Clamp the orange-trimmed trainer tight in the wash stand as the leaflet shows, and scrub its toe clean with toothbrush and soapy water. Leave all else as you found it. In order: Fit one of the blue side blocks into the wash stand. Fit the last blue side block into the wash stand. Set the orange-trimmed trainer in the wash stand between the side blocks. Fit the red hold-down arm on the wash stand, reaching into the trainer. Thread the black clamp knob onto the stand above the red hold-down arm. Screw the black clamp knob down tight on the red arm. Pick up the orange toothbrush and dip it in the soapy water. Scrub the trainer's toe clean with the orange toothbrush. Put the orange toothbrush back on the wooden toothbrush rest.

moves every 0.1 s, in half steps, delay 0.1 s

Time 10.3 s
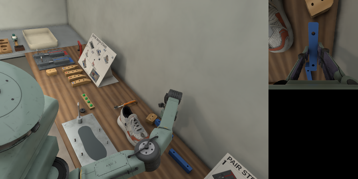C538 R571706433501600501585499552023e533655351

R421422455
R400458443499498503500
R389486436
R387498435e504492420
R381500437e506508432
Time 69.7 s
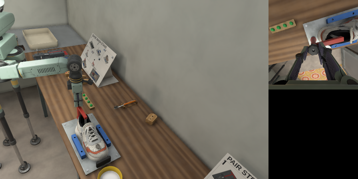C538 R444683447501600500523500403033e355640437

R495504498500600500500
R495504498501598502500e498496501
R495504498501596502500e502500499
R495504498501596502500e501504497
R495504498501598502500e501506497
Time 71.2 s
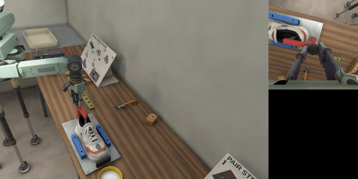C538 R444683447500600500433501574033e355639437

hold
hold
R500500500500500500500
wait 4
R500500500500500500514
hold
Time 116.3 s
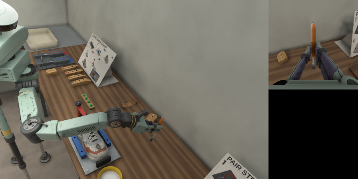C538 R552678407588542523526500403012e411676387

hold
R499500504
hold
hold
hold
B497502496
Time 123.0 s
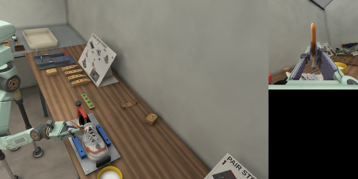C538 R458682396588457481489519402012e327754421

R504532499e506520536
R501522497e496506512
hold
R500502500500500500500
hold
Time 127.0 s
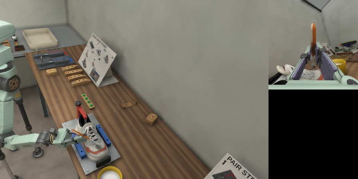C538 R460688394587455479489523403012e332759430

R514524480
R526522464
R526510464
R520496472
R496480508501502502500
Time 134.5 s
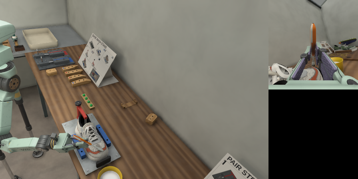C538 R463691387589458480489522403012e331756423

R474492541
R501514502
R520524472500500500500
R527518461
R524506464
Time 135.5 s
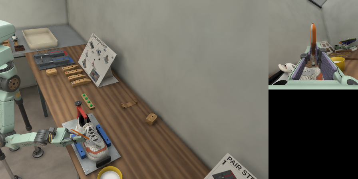C538 R459689394589459479488523403012e332761432

R520524472e490478457
R527518461
R524504466499500504500
R511492482
R480480522
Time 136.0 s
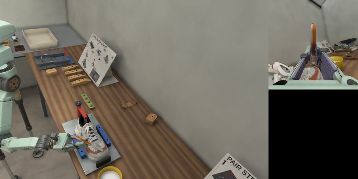C538 R464692387589459480489522403012e331756424

R457476555
R470494536
R498514501
R520522472
R527518461
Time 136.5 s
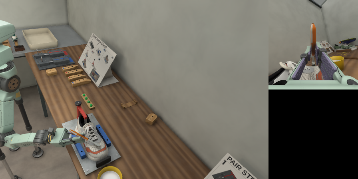C538 R459691392589459480489523403012e331761433

R522506465
R515494476501500502500
R507492489
hold
hold
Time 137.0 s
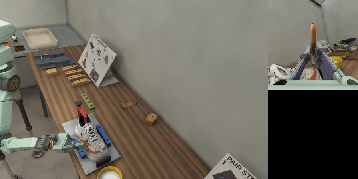C538 R464692385590460480489523403012e332756423

hold
R479486539
R462476568
R473492545
R499514504
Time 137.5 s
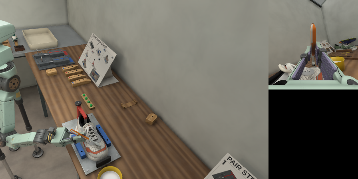C538 R459689394589460480488523403012e333761433

R522522471
R527518461
R522504467
R511492483
R486480526501500502500e511518532
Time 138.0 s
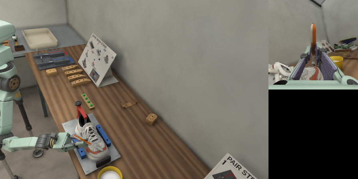C538 R463692387590460480489523403012e332757426

R465476558
R476494540
R501514502
R520522472
R527518461
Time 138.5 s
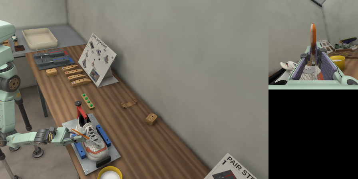C538 R460691393590460480489523403012e333762434

R524506466
R511492483
R481478524
R455476554
R467494534
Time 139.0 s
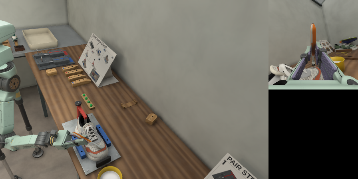C538 R463690389590461481489523403012e334759429

R498514501
R520522472
R527518461
R524506464499500504500
R512492481
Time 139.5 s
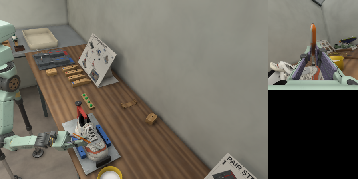C538 R462692389590461481489523403012e332759429

R481480524e507516532
R456476555e499534570
R468494536
R500516500
R520522472
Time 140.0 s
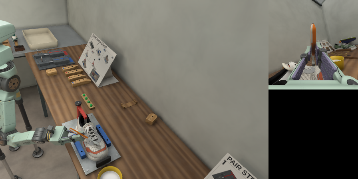C538 R458689394590462480488523403012e333762436

R526518459
R524506464
R513492483501500502500
R486480526
R463476559
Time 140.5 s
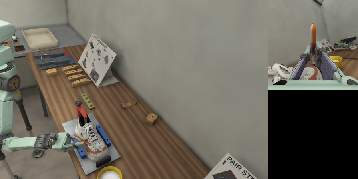C538 R463691387591462481489522403012e333757426

R474494541
R500514500
R520522472
R527518461
R522506467
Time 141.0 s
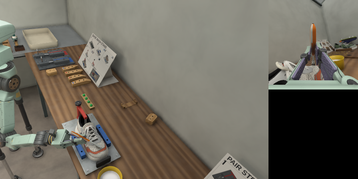C538 R461692390590462481489523403013e333761433

R513492483
R486478526501500502500e514518533
R466474560e510536573
R474494541e502526556
R500516500e491502503
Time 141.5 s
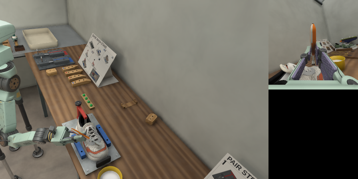C538 R459689394591463481489523403012e335762435

R520522472e490484463
R526518459e495476449
R524506466e505480458
R512492481e511490482
R481478524e510518535
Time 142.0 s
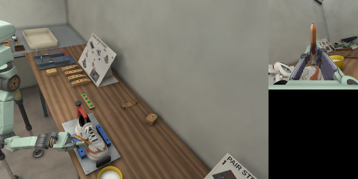C538 R464692387591463481489523403012e334758428

R455476554e504536573
R468494536e498526556
R498514501500500500500e491500505
R520522472
R527518461
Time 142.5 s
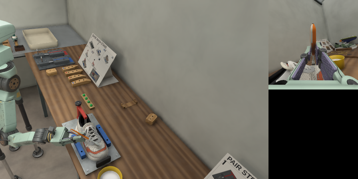C538 R460691392591463481489523403012e334762437

R524506464
R511492482
R480480522501500502500
R456476555
R468492536
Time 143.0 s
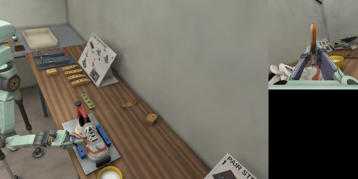C538 R460690390591464481489523403012e335760430

R500514500
R522524471
R527520461
R522506467
R515496476
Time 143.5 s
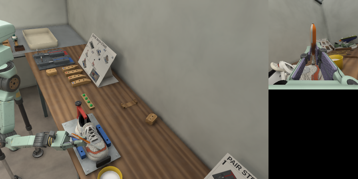C538 R462693388591464481489523403013e334760431

R507492489
hold
hold
hold
R479488532e501518534
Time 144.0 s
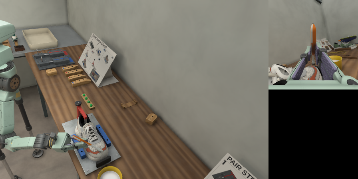C538 R463691385591464481489523403012e335758428

R464480561e502532567
R476496540
R503516501
R523524473
R527518461501500502500
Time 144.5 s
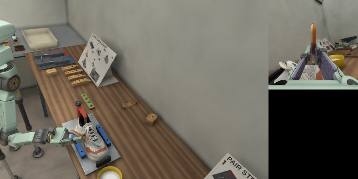C538 R460691392591463481489523403012e335762436

R524506464499500504500
R512492481
R485478524
R464476561
R474496541
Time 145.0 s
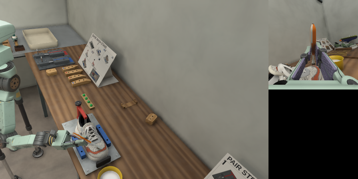C538 R461690390592465481489522403012e336760430

R502516499
R522522471
R527518461
R524508464
R512494481
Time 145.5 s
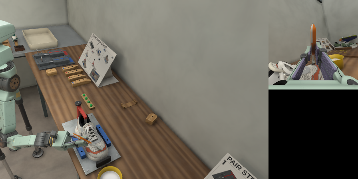C538 R463693389592465481489523403012e336760432

R480478522e504512524
R456474555
R470494536
R499516498
R520522472500498500500
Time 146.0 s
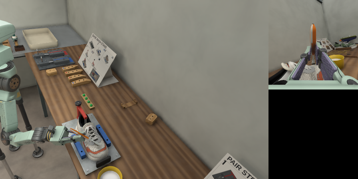C538 R459690393592465481488523403012e336763438

R526518459
R524506466
R511494483
R478478522
R455474554
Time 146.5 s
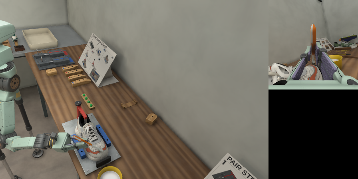C538 R464692386592465482489522403013e336759429

R470494536
R500516500500500500500
R520522472e490486463
R526518459e493476448
R524506464499500504500e502478457
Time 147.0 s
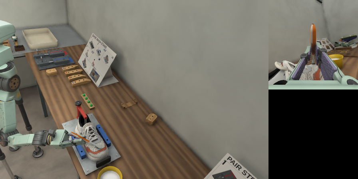C538 R461692389592465481489523403012e335762435

R511492483e510490480
R486478526e510516528
R465476558e508532567
R476494542e502524554
R499514504e496504512
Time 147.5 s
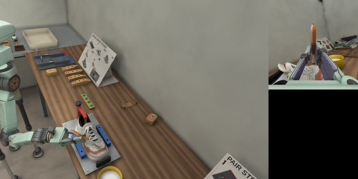C538 R459689393592467481489523403012e337762435

R520522472e492488471
R527518461e496480453
R524508464e502480457
R513492483e509490478
R485478524e509514526
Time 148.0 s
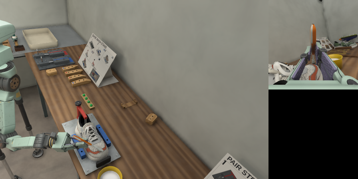C538 R464693386592466482489522403012e336759430

R463476559e508530567
R476494540e501522552
R501514502500500500500
R520522472
R527518461
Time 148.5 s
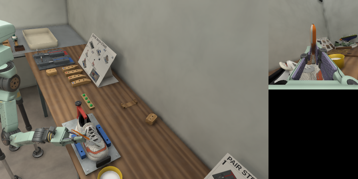C538 R461691392592466481489523403012e337763438

R522506467
R511492482
R480480522
R457476553
R469494538
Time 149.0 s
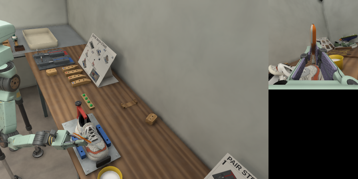C538 R461690390593467482489522403012e337760432

R498514501
R520522472500498500500
R527518461
R524506464e501480453
R511492482e505488473
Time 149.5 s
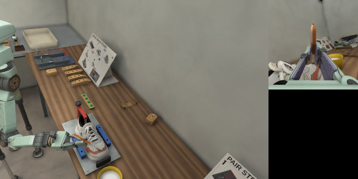C538 R463693387592466482489523403013e337761433

R480478522e503510522
R456474555501500502500e501528563
R469494538e499522551
R498516501e495504510
R522524471e495488472
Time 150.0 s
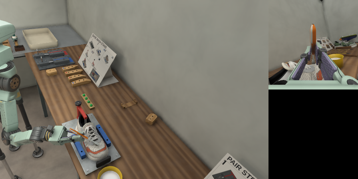C538 R458690393593468482489523403012e337763438

R526518459e498480456
R524500466e504480456
R517482475e511482464
R508462487e518486473
R502454495e520488478
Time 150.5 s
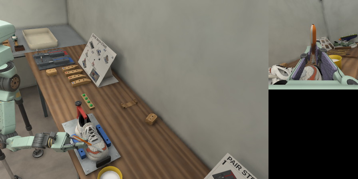C538 R464690385593468482489523403013e337759429

R500458500e518490483
R500468500e513492487
R500484500e507496496
R500494500e502498499
hold
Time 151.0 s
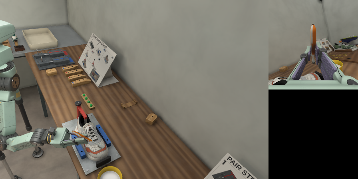C538 R464682384593468482489523403012e341756424

hold
R510494505498498513500
R524484513496494527500
R537470521493490542500
R546464524491488554500
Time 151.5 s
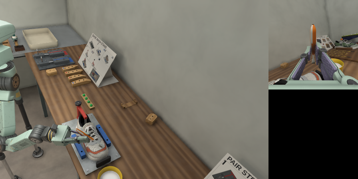C538 R467679386597480485489520403012e343753420

R551460527489488561500e547356372
R552458529490488563500
R550460527492488562500
R548460528491488560500
R542464524492490551500
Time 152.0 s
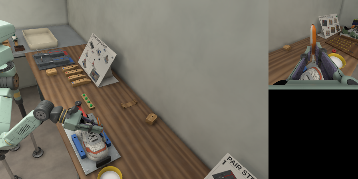C538 R481669393594534496494506400012e357716391

R532470521493492541500
R524480513495494529500
R515488507496496518500
R506494504499498509500
hold
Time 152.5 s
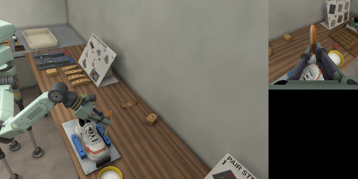C538 R488663397580560499499500400012e371687388

hold
hold
B504498504
B513493516
B525487533
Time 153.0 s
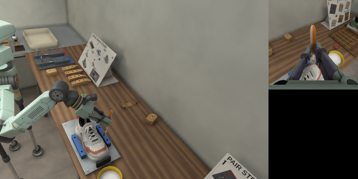C538 R489662398580560500500501400012e373686388

B537482549
B545479558
B549477563
B548477561
B542480554
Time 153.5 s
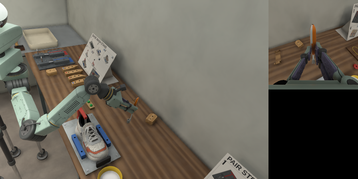C538 R522663426578560516520501402012e405686393

B530485540
B518491525
R497496499
hold
hold
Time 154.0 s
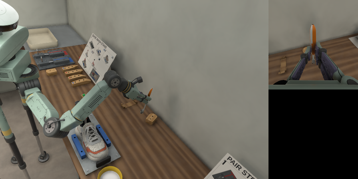C538 R537663443576560524530500405012e429685399

hold
hold
hold
hold
R494516519495498510500
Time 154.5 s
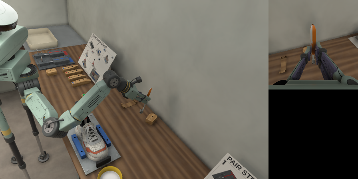C538 R536663443576560524530501404012e428686399

R486532539489494523500
R478546558484492533500
R473556569480490541500
R472560573477490544500
R472558571479490543500
